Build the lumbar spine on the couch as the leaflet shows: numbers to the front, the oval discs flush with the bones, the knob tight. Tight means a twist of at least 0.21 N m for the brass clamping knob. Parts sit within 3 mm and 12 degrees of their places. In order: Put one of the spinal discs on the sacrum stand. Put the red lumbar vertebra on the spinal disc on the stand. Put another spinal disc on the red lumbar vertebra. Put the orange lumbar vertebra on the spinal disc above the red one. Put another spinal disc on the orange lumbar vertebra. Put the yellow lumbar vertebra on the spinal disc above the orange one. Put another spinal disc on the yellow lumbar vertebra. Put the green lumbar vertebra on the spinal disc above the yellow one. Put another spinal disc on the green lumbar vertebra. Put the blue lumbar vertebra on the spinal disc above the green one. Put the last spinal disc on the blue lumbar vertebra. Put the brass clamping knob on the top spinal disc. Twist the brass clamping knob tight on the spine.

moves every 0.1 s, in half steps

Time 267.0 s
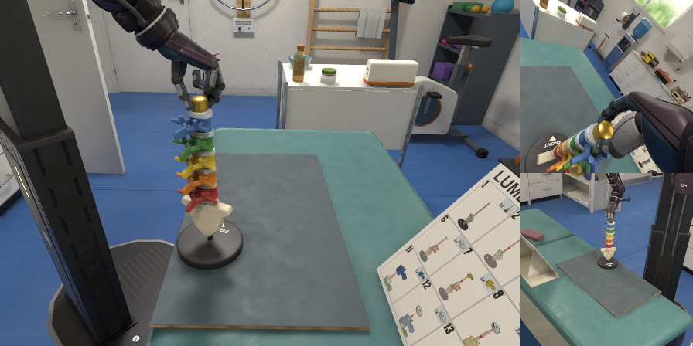C531 R475545381500600500593500536019t506522604i521552604m510556605r492535548l482534543e481441369

R500502500500538502500t513535484m494479490r500501499l500501500
R500502500500538500500t515535483i496488495m494478489
R500502498498538500500t518535483
R499502496498540502500
R496502497500532502500t521535483i498489496m498478490
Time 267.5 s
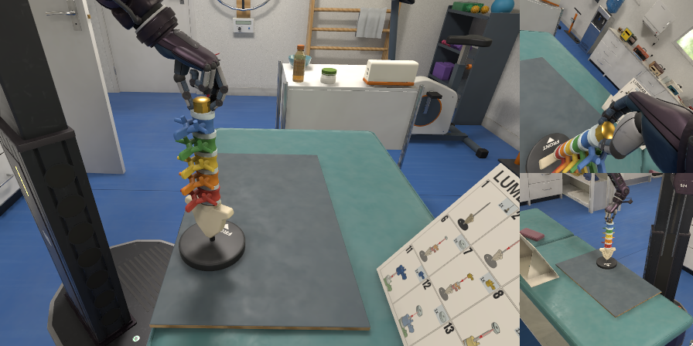C531 R476545381500600500600500505018t503524603i520551604m503558606r492536547l482535543e482443369

R492502499500518502500m500475488
Rt522534483i497487495m503477490
hold
Ri495484493m500478490
Rt514526490i496487495m499482493
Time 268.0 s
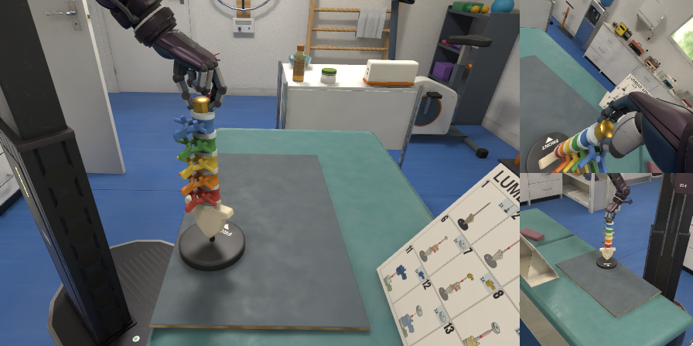C531 R476545381501600500600499501018t506525603i522553605m502558606r492536547l482535543e482443369

R495500505t506509498i498496499m501494498
R495498503t500499500i501501500m503501500
Rt500497500i500504500m502503500
Rt500495500i500505500m501504500
Rt504486501i499514500m501511499r500500503l501498502
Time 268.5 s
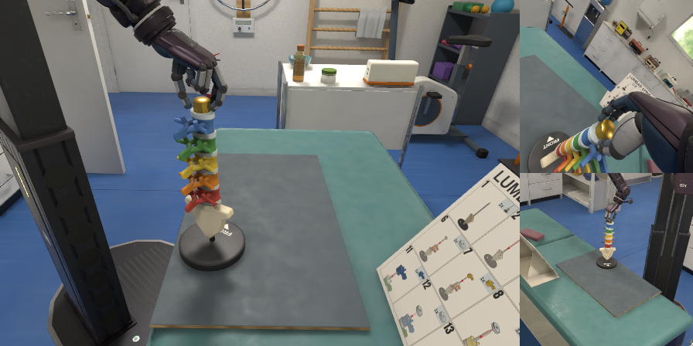C531 R475544381500600500600500500028t505521603i523558605m504564606r492536547l482535543e482443369

Rt505488501i499515500m502510498r500499503l500499502
Rt505492501i497510500m501506499r500498506l500498504
Rt504498500i498502500m500498500r500499503
Ri499498500m500496500r500500503
R504498501t502502500i500496500m500495500r500500503l501500503
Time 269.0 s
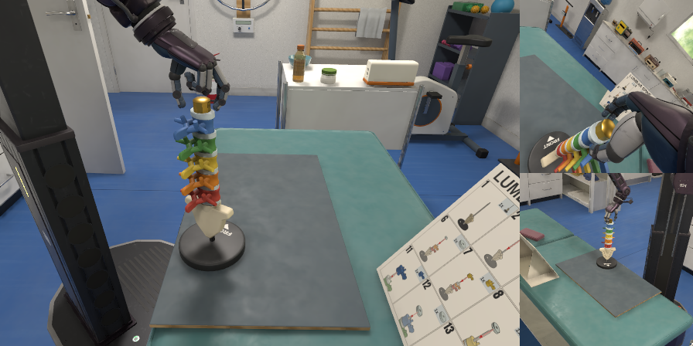C531 R475544381500600500600500500045t512511604i520568605m505569605r492534553l482533547e482443369

R509496496t501504500i500499500m500499500
R509496494t501512499i499496500m500497499r500500501l500500501
R505498497t500504500i499498500m500498500r500500501l500500501
Rt500498500i500499500
Rt500494501
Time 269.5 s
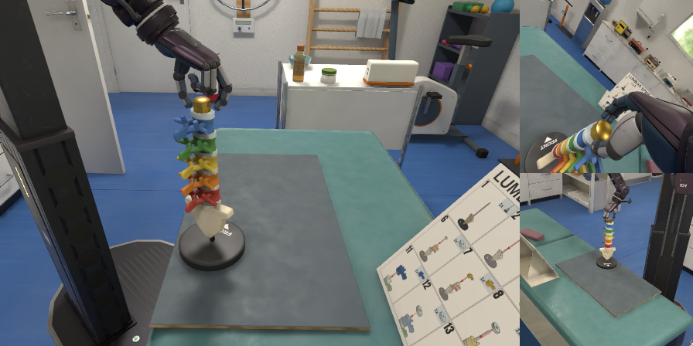C531 R477544379500600500600500500037t513516604i520565605m505566605r492534555l482533550e481441369

Rt500503500i500496500m500495500
Rt500504500i500495500
Rt500505500m500495500
Rt500504500i500496500m500495500
Rt500499500i500496500m500496500
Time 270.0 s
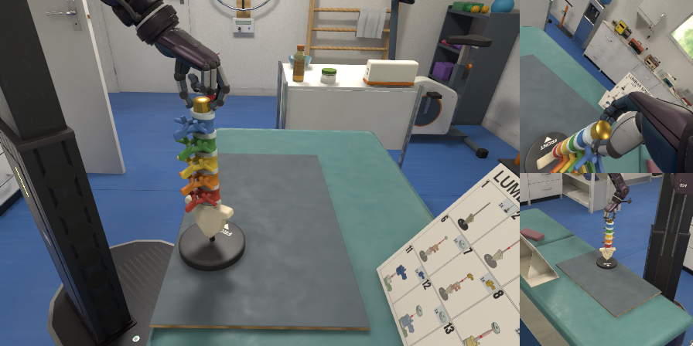C531 R477544379500600500600500500028t513519605i520559605m505559605r492534556l482533550e481441369

Ri500496500m500495500
Ri500496500m500495500
Ri500496500m500495500
Ri500495500m500501500
Rt500506499i500498499m500497499
Rt501518496i499493498m500492497r500500498l500500498
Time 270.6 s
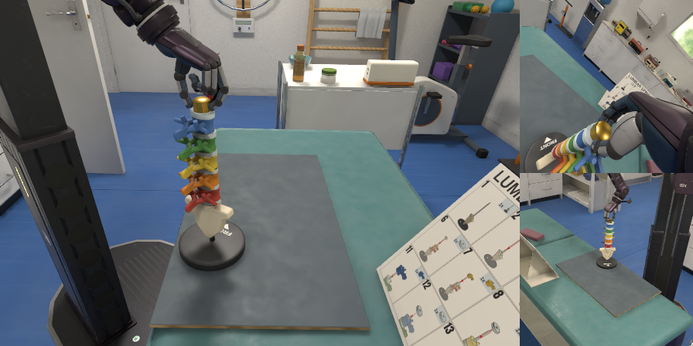C531 R477544379500600500600500500024t513518604i520555605m505555605r492534555l482533550e481441369

Rt502522494i498491497m500489496
Ri498490497r500500497l501500498
Ri498489497m499488496l501500498
Rt501519495r500500498
Rr500500498l500500498
hold
Rt501520494m500489495r499500498l500500498
hold
R500498502t500520494r500500498l500501498
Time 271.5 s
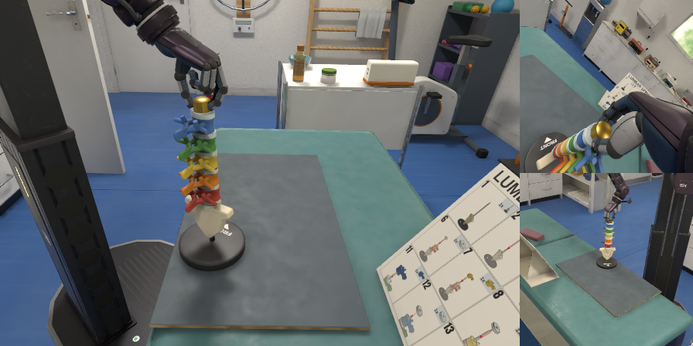C531 R477544380500600500600500500022t513520604i519554605m505554605r492534550l482533545e481441369

R500496502
R500492502
R498490502t500522493r500501499l500501499
R498490502t501525492i499488496m499487494
R498488502t501527490i499486495m499486493
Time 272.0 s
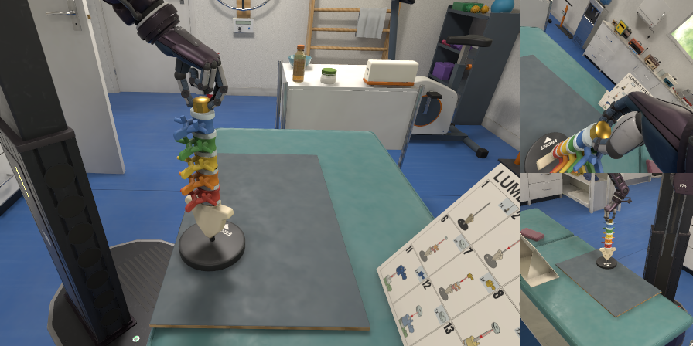C531 R477544380500600500600500500022t513520604i520554605m505554606r492535548l482534543e481441369

Rt501529490m499485493r499501499
Rt501531488i497484494m500483492
hold
hold
R500490502500494500500
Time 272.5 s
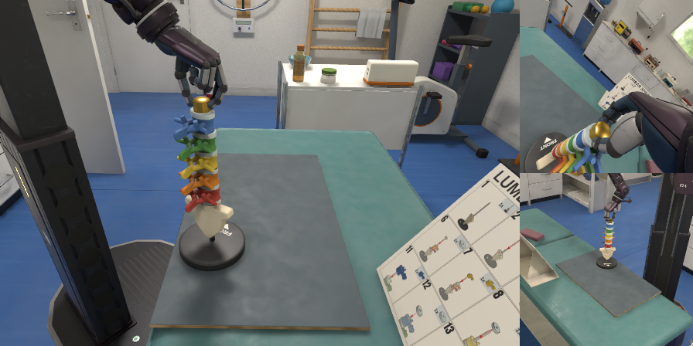C531 R477543380500600500600500500021t514520605i520554605m506554606r491536547l482535543e481441369

R499488504500486500500
R497488504500478500500
R497490504500470500500
R497490504500466500500
R497490504500464500500t496531488r500501499
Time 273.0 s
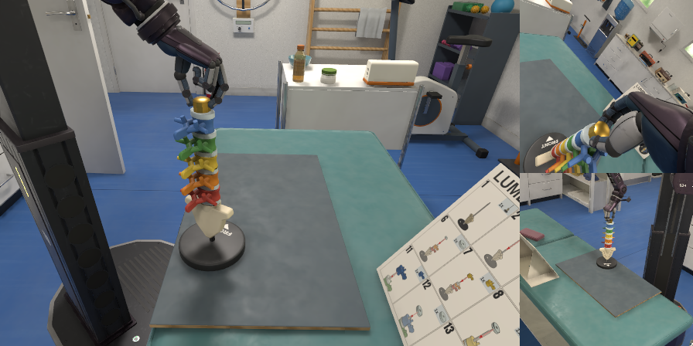C531 R477543379500600500598500520021t518520605i519554605m506553606r491536547l482535543e481439369

R497490506500464500500
R497490504500466500500
R497490504500468500500
R497490504500470500500t495530488i499482493
R497490504500476500500
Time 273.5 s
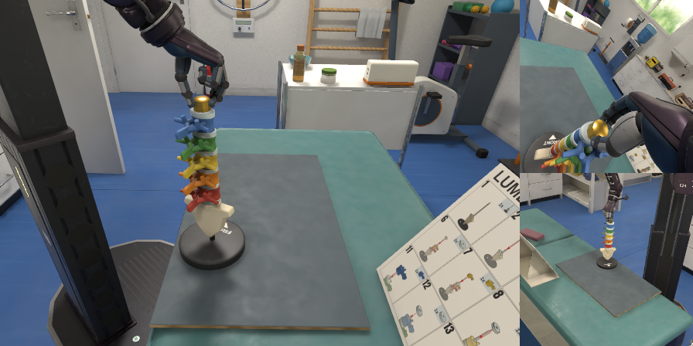C531 R477543379500600500588500547020t514521605i520555606m506552606r491536547l482535543e481438369

R495490503500482502500
R495494503
R495498503500496500500
R498502502m498488494
R498504502
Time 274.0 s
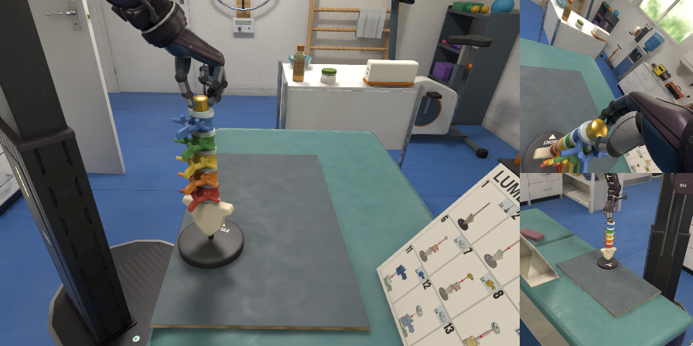C531 R477543380500600500584500554019t514521605i522555606m506550605r491536547l482535543e481438369

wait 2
R500500500t498522492i496486495m500492496
Rt499508498i499495499m500497499
Rt500499500i500501500m500501500
Rt500497500i501503500m500503500
Rt500495500i501504500m500505500
